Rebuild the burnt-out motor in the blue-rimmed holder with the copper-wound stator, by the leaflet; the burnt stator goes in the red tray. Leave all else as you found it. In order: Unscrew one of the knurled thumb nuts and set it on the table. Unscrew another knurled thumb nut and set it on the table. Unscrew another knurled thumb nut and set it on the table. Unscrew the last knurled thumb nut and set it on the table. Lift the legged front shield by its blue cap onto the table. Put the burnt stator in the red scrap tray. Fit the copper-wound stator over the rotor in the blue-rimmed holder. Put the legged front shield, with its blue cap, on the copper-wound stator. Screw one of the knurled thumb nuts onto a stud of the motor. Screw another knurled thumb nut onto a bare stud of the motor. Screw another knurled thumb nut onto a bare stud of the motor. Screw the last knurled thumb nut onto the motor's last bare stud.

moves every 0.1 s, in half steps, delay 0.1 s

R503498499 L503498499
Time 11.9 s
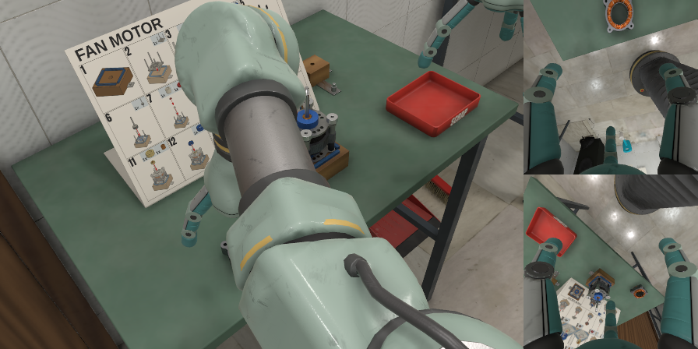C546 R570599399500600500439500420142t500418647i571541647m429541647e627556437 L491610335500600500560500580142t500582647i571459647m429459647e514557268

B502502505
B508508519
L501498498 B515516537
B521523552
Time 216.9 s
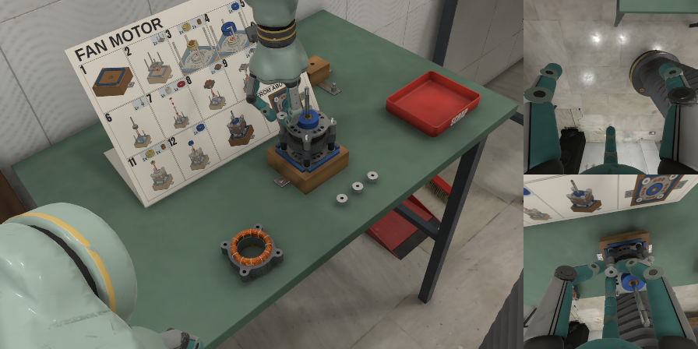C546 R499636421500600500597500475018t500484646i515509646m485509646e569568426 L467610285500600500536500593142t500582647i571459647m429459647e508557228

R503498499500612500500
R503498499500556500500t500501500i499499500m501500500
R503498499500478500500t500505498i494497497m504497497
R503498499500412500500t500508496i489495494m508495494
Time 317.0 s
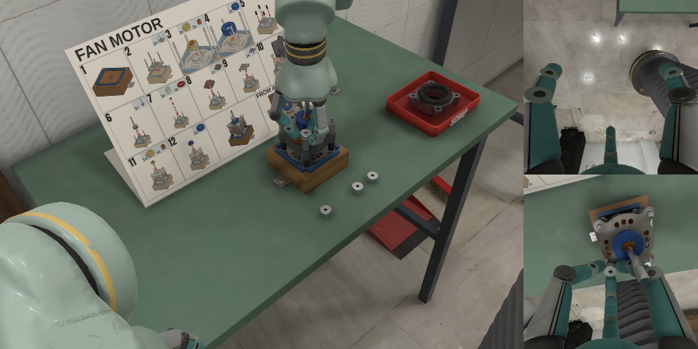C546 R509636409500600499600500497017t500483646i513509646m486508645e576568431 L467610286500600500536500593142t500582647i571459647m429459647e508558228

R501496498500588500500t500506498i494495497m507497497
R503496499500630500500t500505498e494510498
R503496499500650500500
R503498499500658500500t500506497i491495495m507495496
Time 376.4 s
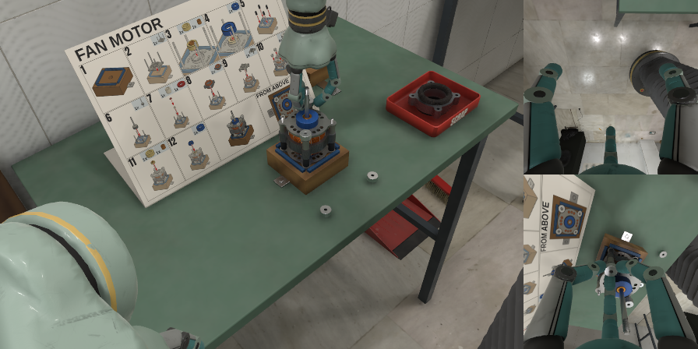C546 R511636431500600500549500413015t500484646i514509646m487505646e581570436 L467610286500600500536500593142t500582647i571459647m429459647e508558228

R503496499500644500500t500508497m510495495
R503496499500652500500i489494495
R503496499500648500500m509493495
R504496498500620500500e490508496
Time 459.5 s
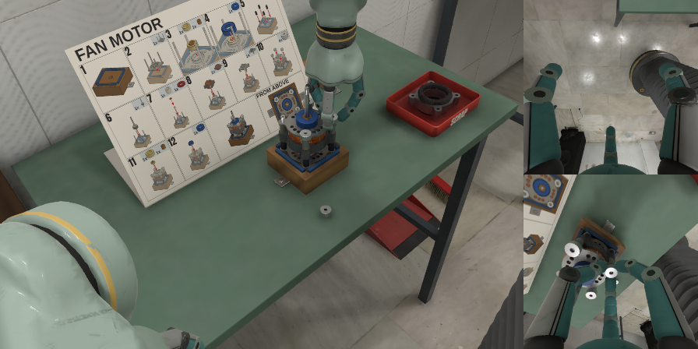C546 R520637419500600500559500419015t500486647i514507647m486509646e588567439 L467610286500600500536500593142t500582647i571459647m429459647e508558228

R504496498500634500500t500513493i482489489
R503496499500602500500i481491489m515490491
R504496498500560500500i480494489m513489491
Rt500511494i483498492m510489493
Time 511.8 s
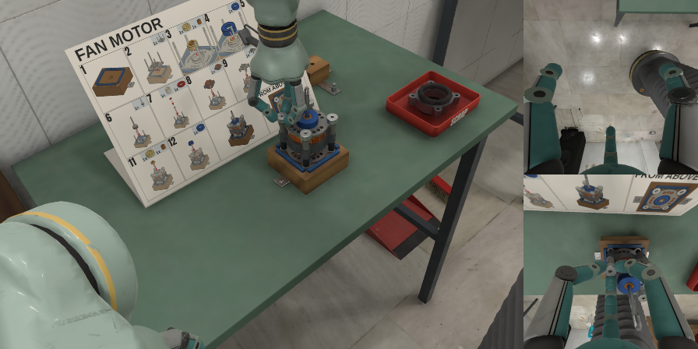C546 R499636422500600500600500493014t500485645i513507646m488508646e569567426 L467610286500600500536500593142t500582647i571459647m429459647e508558228

R503496499500652500500t500506498i491496496m508494496
R503496499500612500500t500502499i497499499m503498499
R503496499500556500500t500499500i501500500m499500500
R503498499500478500500t500499500i501500500m499500500
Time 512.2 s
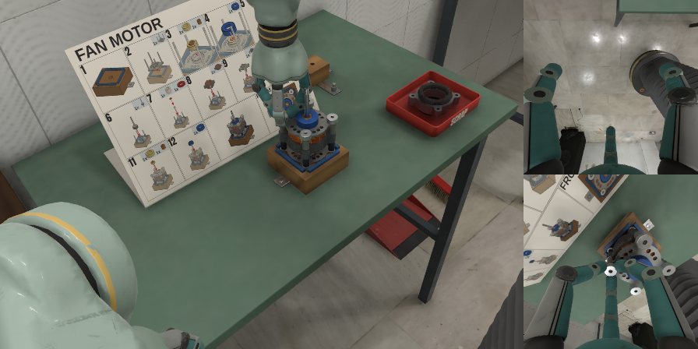C546 R499636422500600500576500435015t500484646i514507646m487509647e570568426 L467610286500600500536500593142t500582647i571459647m429459647e508558228

R503498499500414500500t500499500
R503498499500370500500
R503498499502350501500
R503498499502342501500
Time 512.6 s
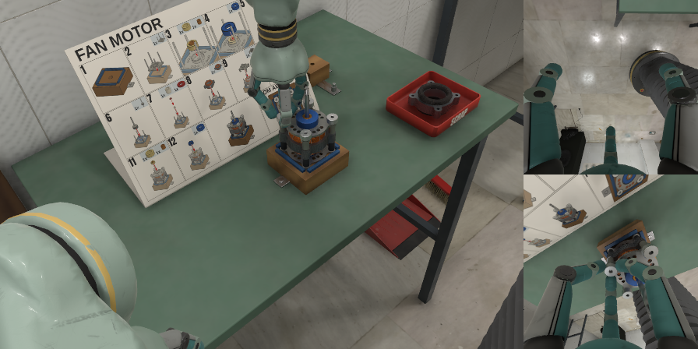C546 R499636422500600500596500472018t500483646i515508647m486509647e569568426 L467610286500600500536500593142t500582647i571459647m429459647e508558228

R503496499502348501500t500503501i496499500
R503496499500388500500i499500500
R503498499500444500500
R504498498500522500500t500503498i496497498m506497498
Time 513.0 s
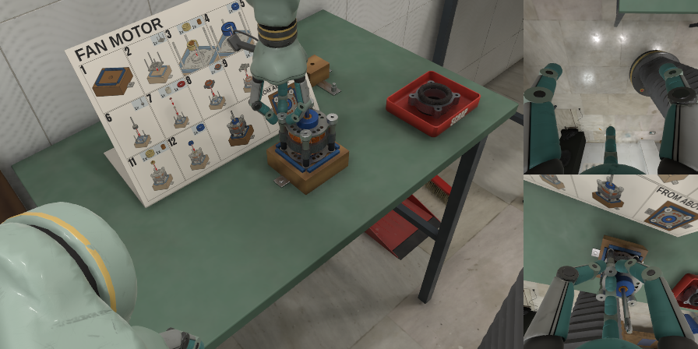C546 R499636422500600500589500545017t500484647i514508647m485509647e569567426 L467610286500600500536500593142t500582647i571459647m429459647e508558228

R506498499500588500500t500506496i491494495m511495495
R504498500500630500500m510495495
R504498500497650501500i491496496m508495496
R503496499499658502500t500507496i489498495m508494495
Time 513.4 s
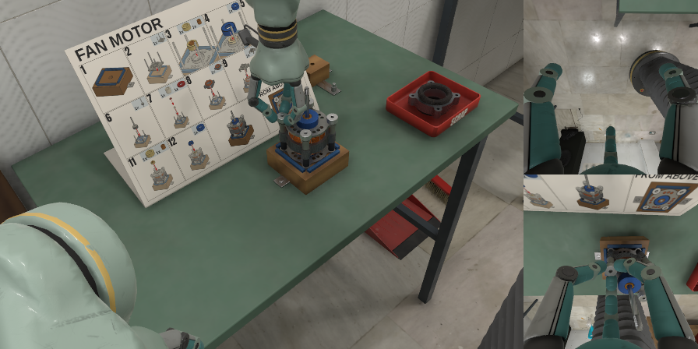C546 R499636422500600500600500503014t500484646i514505646m488509646e569567426 L467610286500600500536500593142t500582647i571459647m429459647e508558228

R503496499500652500500t500505497i491498496m506495496
R503496499500612500500t500502499i497499499m502498499
R503496499500556500500t500499500i501500500m500501500
R503496499500478500500t500498500i502501500m499501500
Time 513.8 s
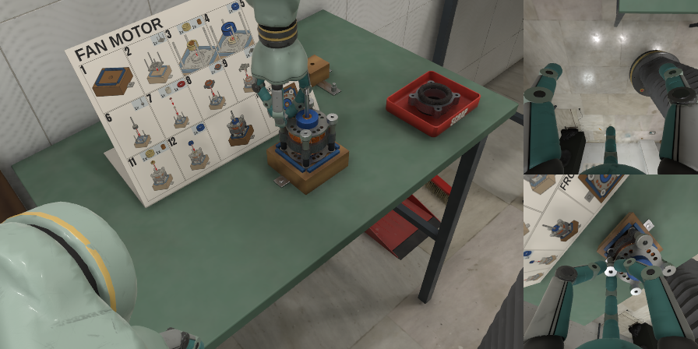C546 R499636422500600500574500433016t500484646i515506646m487509646e570568426 L467610286500600500536500593142t500582647i571459647m429459647e508558228

R503498499500414500500
R503498499500370500500t500499500
R503498499500350500500
R503498499500342500500
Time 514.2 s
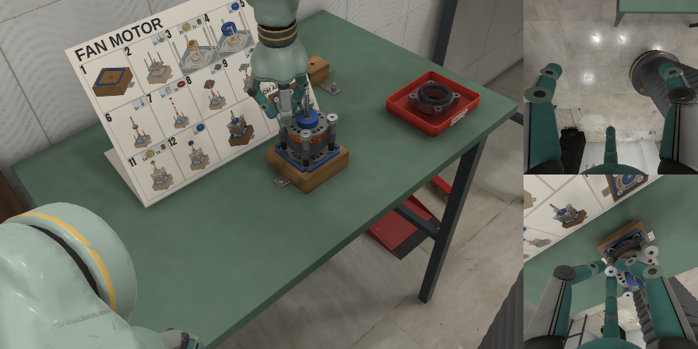C546 R499636422500600500598500482019t500482646i516507646m485510646e569568426 L467610285500600500536500593142t500582647i571459647m429459647e508558228

R503496499502348501500t500502501i496500500m499499500
R503496499502388501500t500503501i495500500
R504496498500444500500t500504500
R504498498500522500500t500501499i498499499m503499499
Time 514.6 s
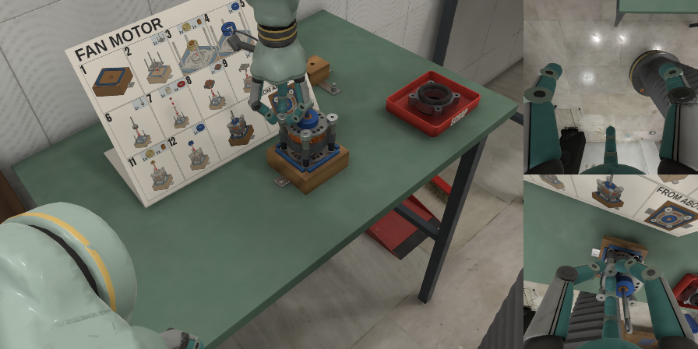C546 R499636422500600500589500545017t500484647i514508647m484509647e569567426 L467610286500600500536500593142t500582647i571459647m429459647e508558228

R504498498500586500500t500504497i494495496m509497496
R506498499499630502500t500508496i489493493m513494494
R504498500499650502500t500509496i488493493
R503496499499650502500m509493495
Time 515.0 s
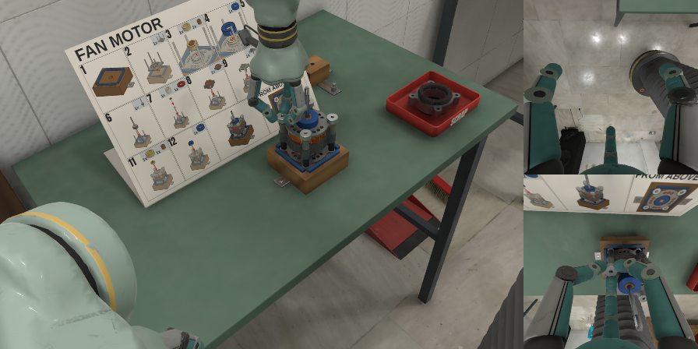C546 R499636422499600500600501493014t500485646i514505646m488509646e570568426 L467610286500600500536500593142t500582647i571459647m429459647e508558228

R503496499498638499500i487496494e491504492
R503496499498600499500
hold
hold
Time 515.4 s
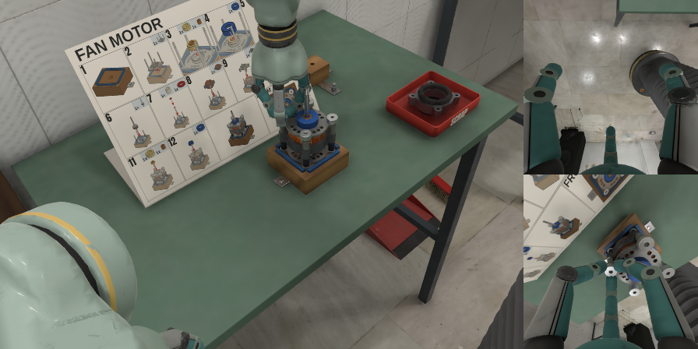C546 R499636422500600499577500437014t500485646i514506646m487509646e570568426 L467610286500600500536500593142t500582647i571459647m429459647e508558228

hold
hold
hold
Rt500506497i490497495m507494496
R504496498502494501500t500502499i497499499m502498499
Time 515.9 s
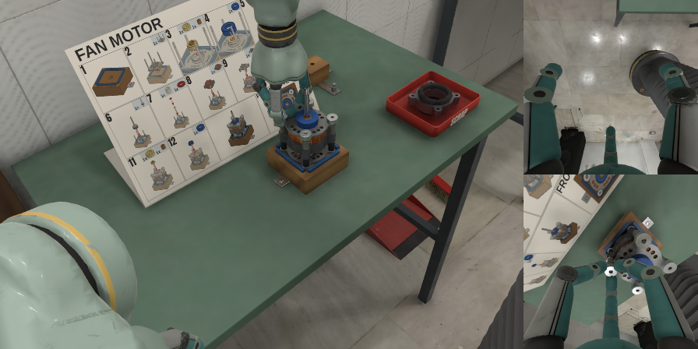C546 R499636422500600499575500434014t500485646i514506646m487509646e569568426 L467610286500600500536500593142t500582647i571459647m429459647e508558228

R504496498502464501500t500499500i501500500m499500500
R503498499500428500500t500499500i501501500m499501500
R503500499500398500500
R503500499500384500500
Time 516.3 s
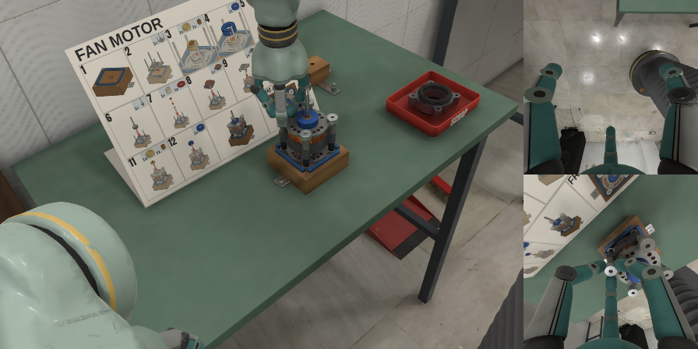C546 R499636422500600500591500460018t500483646i515507646m486509646e569567426 L467610286500600500536500593142t500582647i571459647m429459647e508558228

R503500499502380501500
R503498499502384501500t500503500i500501500m502498500
R503498499500414500500t500504500m502497500
R504498498500458500500t500499500i498501500m500499500
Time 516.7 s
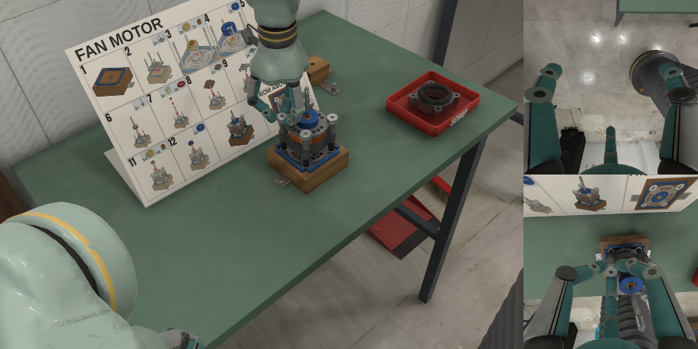C546 R498636422499600500598501520017t500484647i516508646m486508646e569567426 L467610286500600500536500593142t500582647i571459647m429459647e508558228

R504498500500526500500t500504497i492496496m507497496
R504498500500584500500t500510494i486492492m514493492
R504498500500624500500t500509496i488494494m511494494
R504496500500636500500t500506497i491496496m507495496
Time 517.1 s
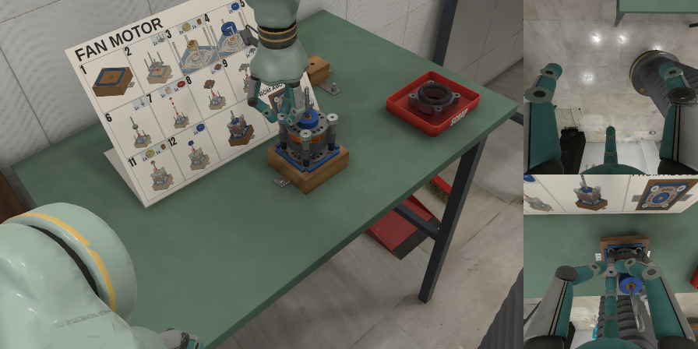C546 R499636422500600500600500501014t500485645i514506645m487508645e569567426 L467610286500600500536500593142t500582647i571459647m429459647e508558228

R504496500500602500500t500502499i497499499m502498499
R503496499500552500500t500499500i501501500m499500500
R503496499500478500500m499500500
R503498499500418500500
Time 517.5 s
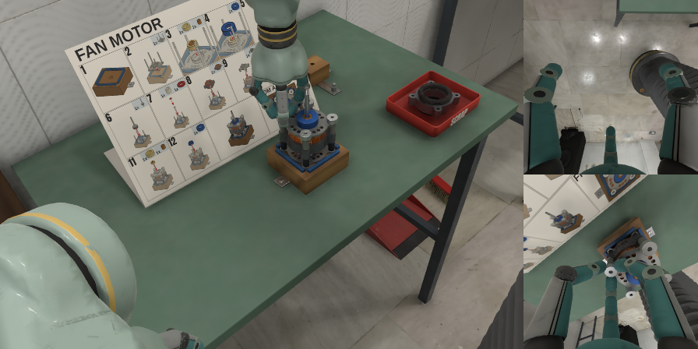C546 R499636422500600500589500455017t500483646i515507646m486509646e569568426 L467610286500600500536500593142t500582647i571459647m429459647e508558228

R503498499500378500500
R503498499500366500500t500498501i497500501m499501501
R503498499500398500500m499501501
R503498499499448502500t500502500i497499499m504498499
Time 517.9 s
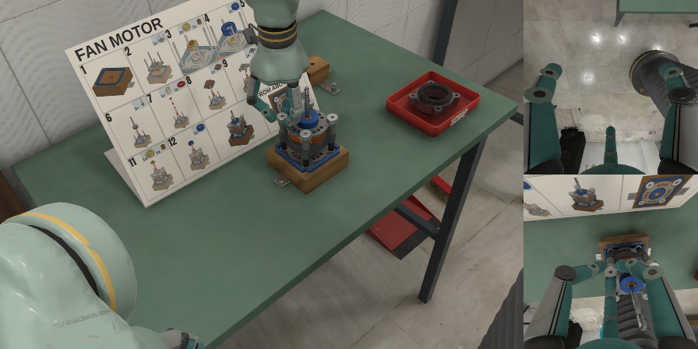C546 R499636422500600500598500518019t500482646i514508647m484509647e569567426 L467610285500600500536500593142t500582647i571459647m429459647e508558228

R504498498499520502500t500508496i491495494m510494494
R504498498499582502500t500513494i485491490m516491490
R504496498500624500500t500507496i490494494m510494494
R503494499500636500500t500505498i493496496m506495497
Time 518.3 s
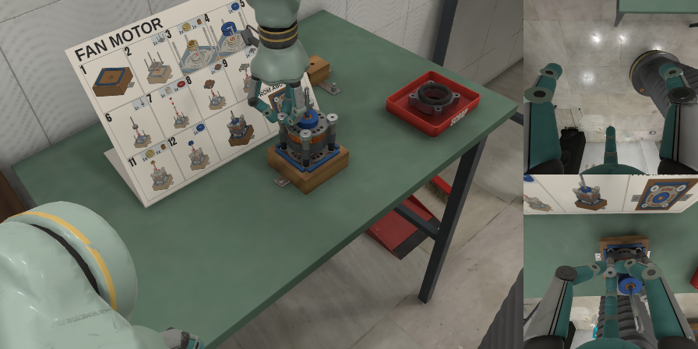C546 R499637422499600500600501501014t500485645i513507645m488509645e570567426 L467610286500600500536500593142t500582647i571459647m429459647e508558228

R503494499500602500500t500501499i497499499m501498499
R503496499500552500500t500499500i500501500m499499500
R503496499500478500500m499499500
R503496499500418500500
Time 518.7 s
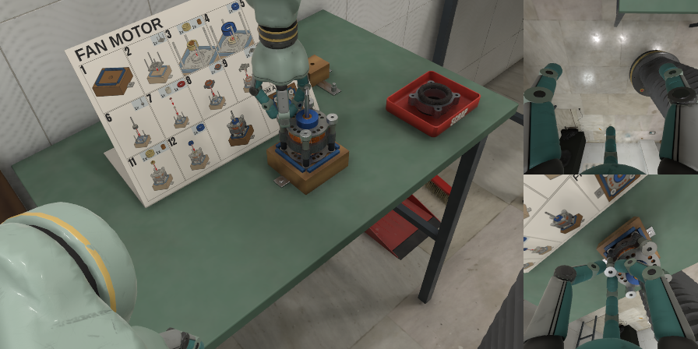C546 R499636422500600500589500455017t500483646i515507646m487510645e570568426 L467610286500600500536500593142t500582647i571459647m429459647e508558228

R503496499500376500500t500501500
R501498498500366500500t500499501m499499501
R503498499502398501500t500504499i494496497m505497498
R503498499500448500500t500509496i488493494m511493494
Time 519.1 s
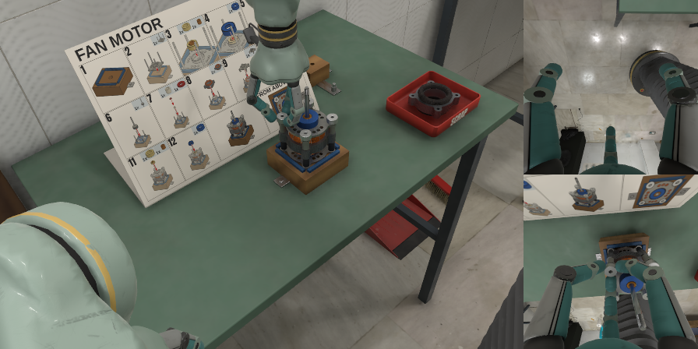C546 R499636422500600500599500512018t500483646i514508646m485509646e569567426 L467610286500600500536500593142t500582647i571459647m429459647e508558228

R503498499500522500500t500512494i484490491m516491491
R503498499500582500500t500506497i490493495m511495495
R503496499500624500500t500506497
R503496499500634500500i489495494m509495495
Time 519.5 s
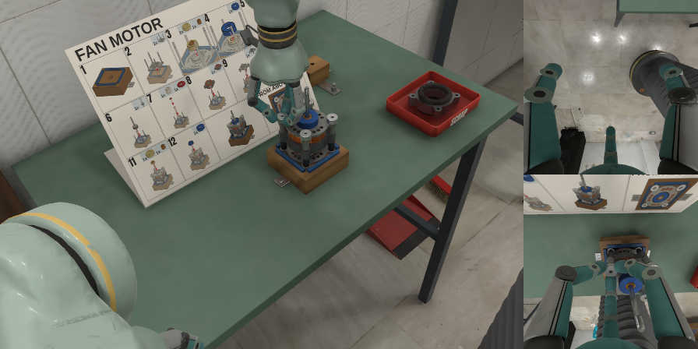C546 R499636422500600500600500492014t500484645i514506646m488509645e569567426 L467610286500600500536500593142t500582647i571459647m429459647e508558228

R503496499500602500500m508493495
R503496499500560500500i487499494m507491495
hold
hold
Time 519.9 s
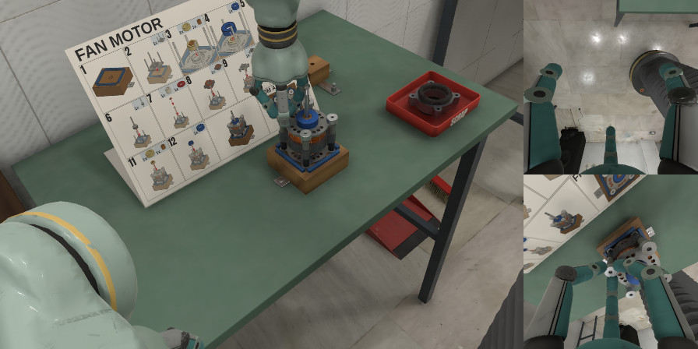C546 R499636422500600500587500451014t500485645i514505645m488510645e569568426 L467610286500600500536500593142t500582647i571459647m429459647e508558228

Rt500507497i486499494m509489494
Rt500509496i484498492m511488492
Rt500507497i488497494m509491494
Rt500502499i496499498m503497498
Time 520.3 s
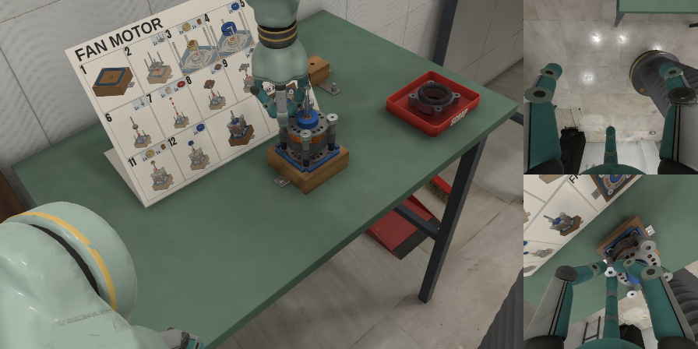C546 R499636422500600500586500449014t500485645i514505645m488509646e569568426 L467610286500600500536500593142t500582647i571459647m429459647e508558228

R504496498500492500500t500499500i501500500m500501500
R504498498500454500500
R504498498500410500500
R503498499500376500500
R503498499499366502500t500499500i498502500m500497499
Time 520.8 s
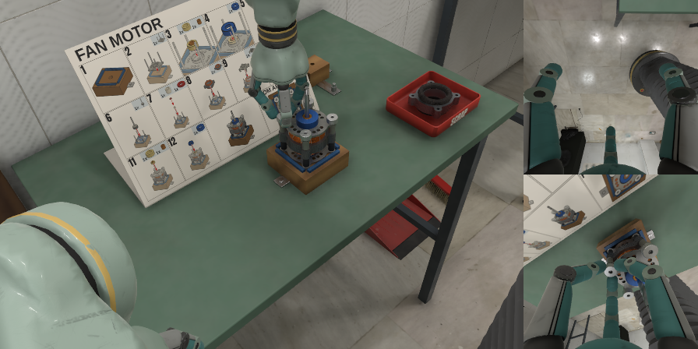C546 R499636422500600500594500466017t500483645i515505646m487510646e569568426 L467610286500600500536500593142t500582647i571459647m429459647e508558228

R503498499501398503500t500504499i493499498m505495498
R503496499501448503500t500508497i488495495m510492495
R503498499500520500500t500511495i485491491m515491491
R501498498500582500500t500507497i490493494m511494494
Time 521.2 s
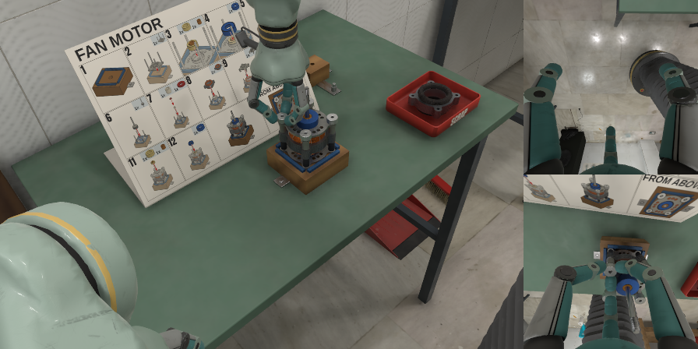C546 R499636422499600500597501524014t500484645i512508646m487507646e570567426 L467610286500600500536500593142t500582647i571459647m429459647e508558228

R501498498500624500500i492493495
R501496498500634500500i491494495m509494495
R502496501500602500500t500508496i487494493m509491494
R502496501500560500500t500510495i485494492m510489493
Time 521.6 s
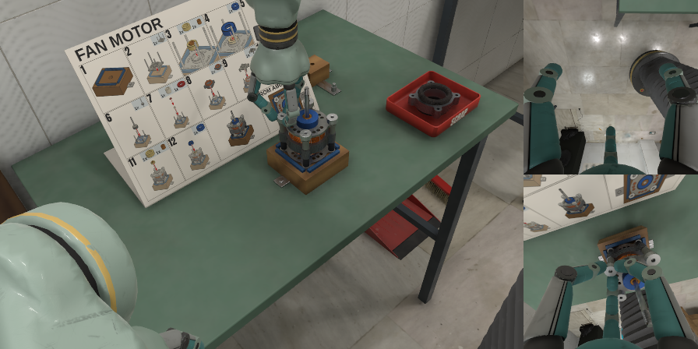C546 R499636421500600500596500473014t500484645i514506645m489510645e570568426 L467610285500600500536500593142t500582647i571459647m429459647e508558228

R502496501500526500500t500511495i483494491m511488492
Rm511487492
hold
hold
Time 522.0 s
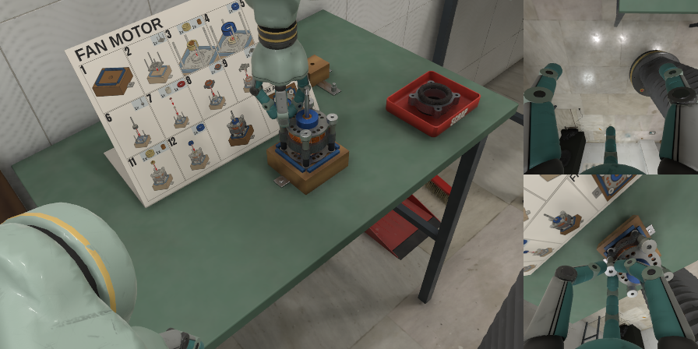C546 R499636421500600500586500449014t500485645i514506645m490510645e569568426 L467610286500600500536500593142t500582647i571459647m429459647e508558228

Rt500508496i487495493m509491494
Rt500503499i495498498m503496498
Rt500499500i501500500m499500500
Rt500498500i502501500m498501500
R504498500
hold
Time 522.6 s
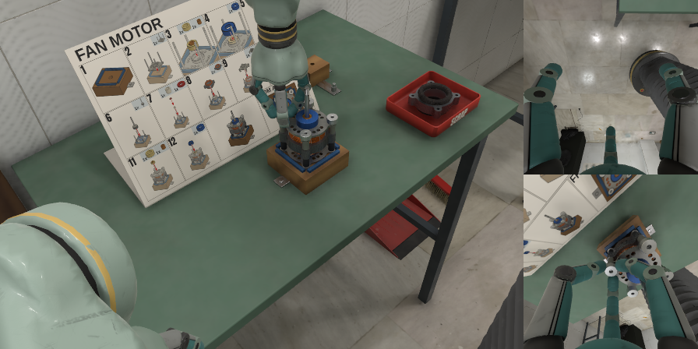C546 R499636422500600500586500449018t500483645i516507646m488512646e569568426 L467610286500600500536500593142t500582647i571459647m429459647e508558228

hold
Rm500499500
R503494499t500496500i503502500m496501500
R503478499t500487501i511507501m485505501
R503456499t500481501i516510501m480508501
R504426498i513509501m485506501
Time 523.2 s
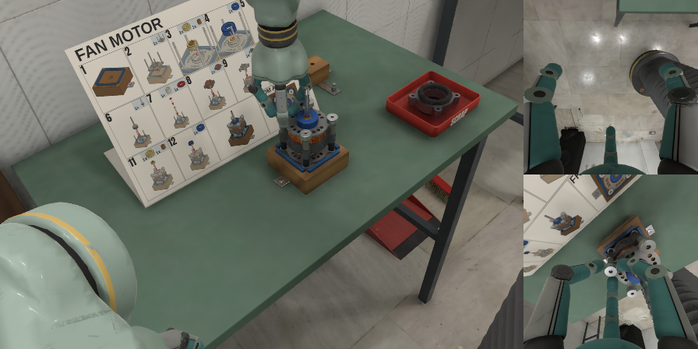C546 R499635422500600500586500449035t500474646i522511646m479514646e570567426 L467610286500600500536500593142t500582647i571459647m429459647e508558228

R509400494500502500500t500492500
R526386481500510500500t500497500
R546382465500518500500
R570392449500526500500
